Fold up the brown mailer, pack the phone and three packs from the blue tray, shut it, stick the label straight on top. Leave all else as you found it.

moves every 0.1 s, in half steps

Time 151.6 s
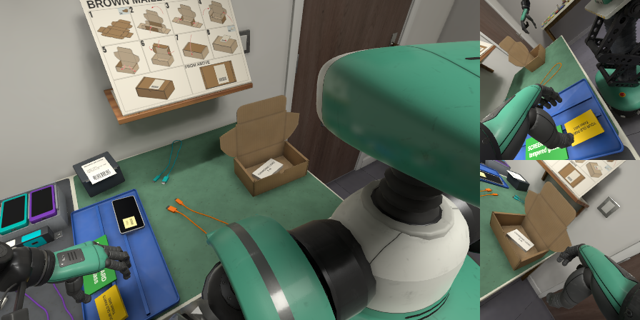C539 R578619436486599509417483554066t515506624i524587626m507587626r490540566l479539560e668580363 L427641316505600504420507440067t515494624i521412626m504412625r487411622l473410609e448581235

L482550471
L495536494
L499516498
hold
hold
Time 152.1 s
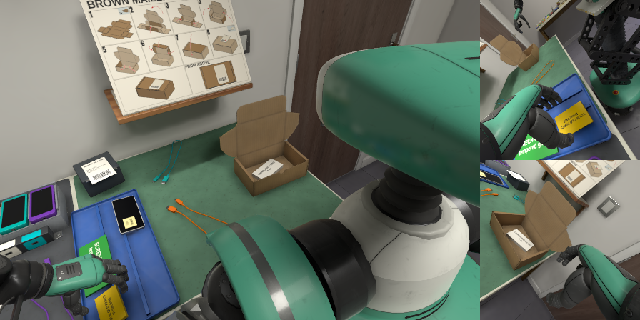C539 R578619436486599509417483554066t515506624i524587626m507587626r490540566l479539560e668580364 L426647314506600502419506442067t515494624i521412626m504412625r487411622l473410609e447581236

hold
L500508500
L502518499498500501500
L502530499
L502534499497500502500
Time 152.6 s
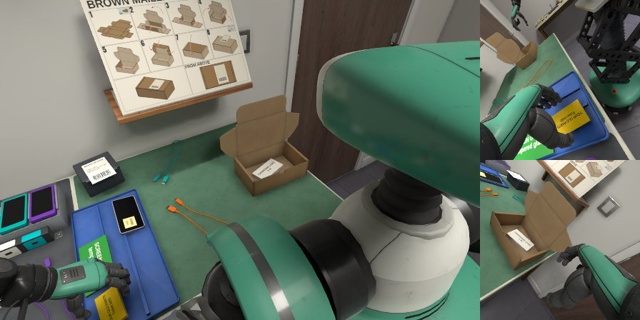C539 R578619436486599509417483554066t515506624i524587626m507587626r490540566l479539560e668580364 L426652313505600501419505442067t515494624i521412626m504412625r487411622l473410609e446581236

L500532497
L502526499
L502520499
L502514499
hold
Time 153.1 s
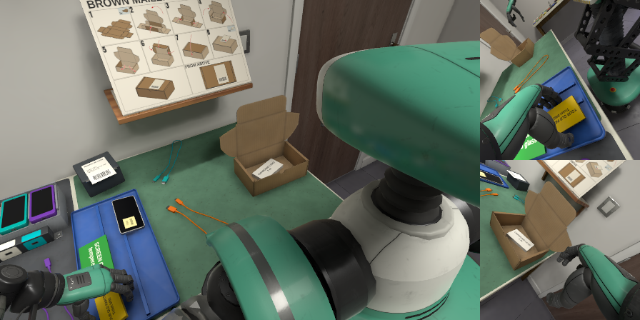C539 R578619436486599509417483554066t515506624i524587626m507587626r490540566l479539560e668580364 L426657313504600500419504442067t515494624i521412626m504412625r487411622l473410609e445581238

hold
hold
Lt500493500i500504500m500505500r500505500l500504500
Ll500504500
Li500504500m500505500r500505500l500503500
Lt500495500i500504500m500505500r500505500l499499499
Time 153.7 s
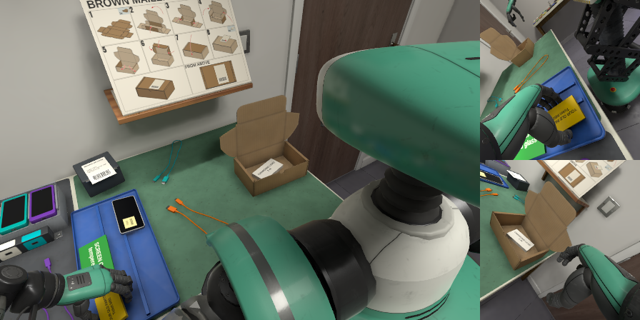C539 R578619436486599509417483554066t515506624i524587626m507587626r490540566l479539560e668580364 L426657313504600500419503442056t515488624i521416626m504417625r487417622l474417611e445581238

L500500500t500496500i500504500m500505500r500505500l499497498
Lt500496500i500505500m500505500r500505500
Lt500501500i500505500m500501500r500505500l499492498
Li500505500m500499500r500505500
Lt500498500i500501500m500501500r500501500
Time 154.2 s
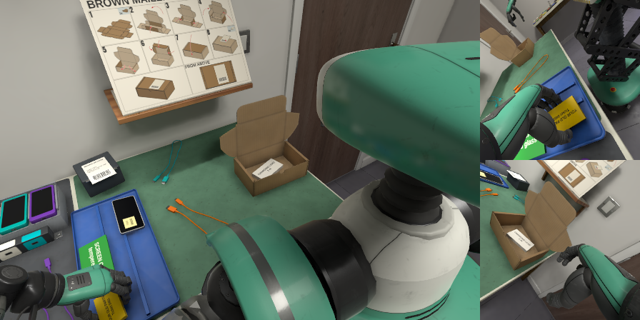C539 R578619436486599509417483554066t515506624i524587626m507587626r490540566l479539560e668580364 L426657313504600500419503442051t515488624i521423626m504420625r487423622l472411609e445581238

Lt500492500i500501500m500502500
Lt500486499i500502499m500504499r500501500
Li500505499
Lt500488498i500506499m500504499
hold
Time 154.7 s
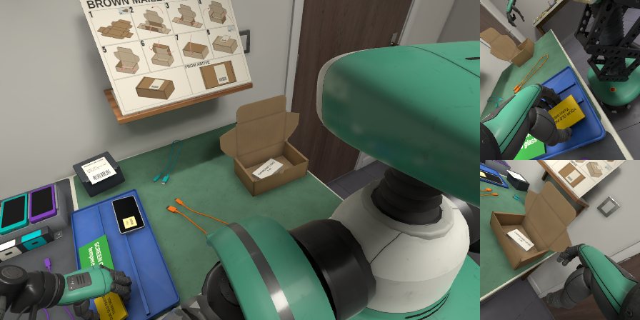C539 R578619436486599509417483554066t515506624i524587626m507587626r490540566l479539560e668580364 L426657313504600500419503442047t516484624i521422625m504422625r487422622l472410609e445581238

hold
hold
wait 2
L500494500
L500484500
L500462500
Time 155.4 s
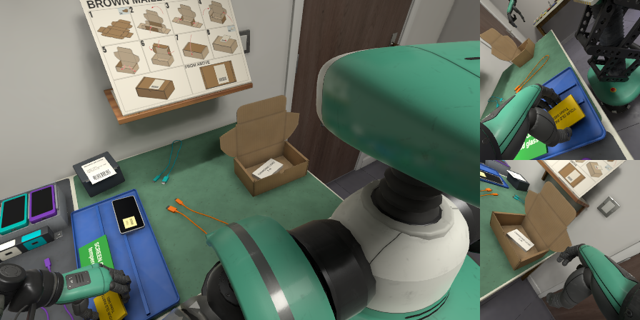C539 R578619436486599509417483554066t515506624i524587626m507587626r490540566l479539560e668580364 L426655313504600500419503442047t516484624i521422625m504422625r487422622l472410609e445581237

L500446500
L501444502
L500454500
L500474500
hold
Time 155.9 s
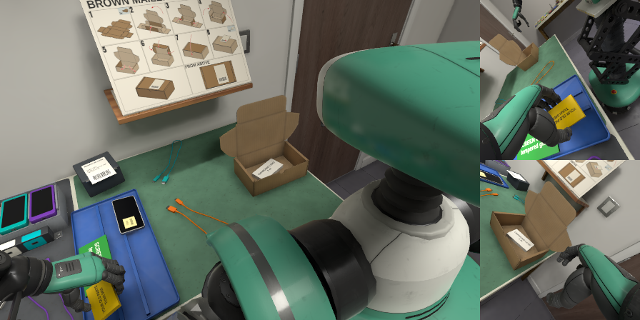C539 R578619436486599509417483554066t515506624i524587626m507587626r490540566l479539560e668580364 L426645313504600500419503442047t516484624i521422625m504422625r487422622l472410609e447580235

hold
hold
L509478506
L521456515500498500500t499489499r501503499e505506494
L539446541500486500500
L554452565497474500500
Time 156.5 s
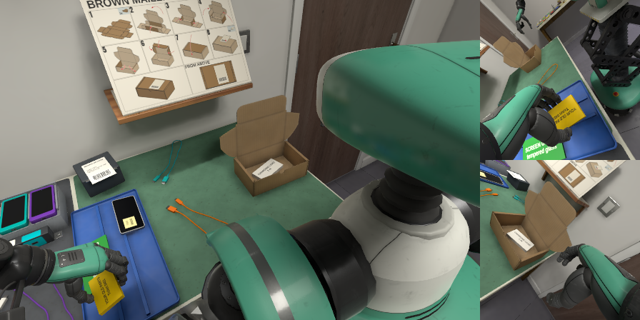C539 R578619436486599509417483554066t515506624i524587626m507587626r490540566l479539560e668580364 L430638317504600500421503439047t516485624i521422625m504422625r488422622l472410609e448581234

L563468585494462499500
L564482597496454501500
L565492604496450501500
L565492604496450501500
L565494604496450501500
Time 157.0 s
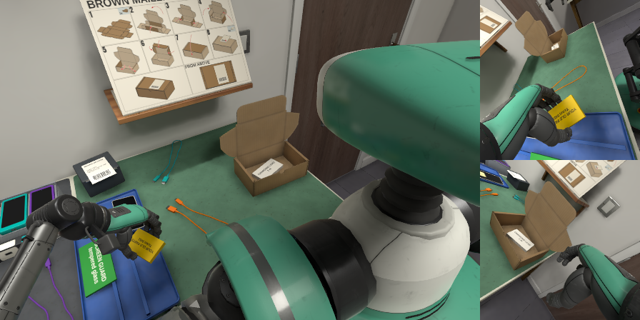C539 R578619436486599509417483554066t515506624i524587626m507587626r490540566l479539560e668580364 L446633340504600496449498414047t516485624i521422625m504422625r488422621l472410609e443580241

L565494604496450501500
L565494604497450502500
L565492604497450502500
L565492604497450502500
L563494605496450501500
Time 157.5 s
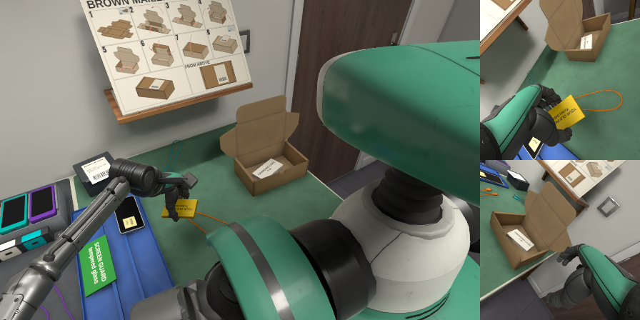C539 R578619436486599509417483554066t515506624i524587626m507587626r490540566l479539560e668580364 L462632366505600493490493401047t515485624i521422625m504422625r488422621l472410609e432583264

L565494604496450501500e480514650
L566494603497450502500e494506657
L573496598495452504500e510502658
L581500589495454504500
L590500581495458504500r500502500
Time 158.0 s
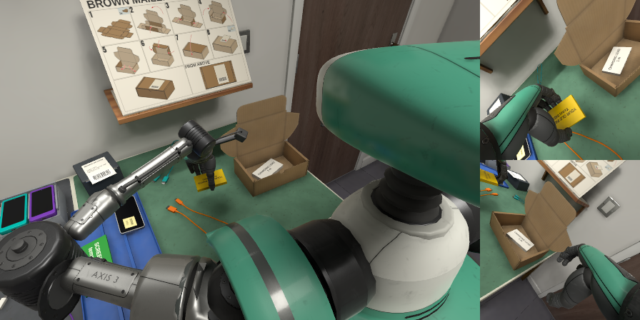C539 R578619436486599509417483554066t515506624i524587626m507587626r490540566l479539560e668580363 L480631390508599491531489406047t515485624i521422625m504422625r488422621l472410609e432586303

L595504574497460502500
L599504569497462502500e574498634
L599504566497462502500e587494625
L601504565497462502500e596494613
L601506565497464500500e607498601
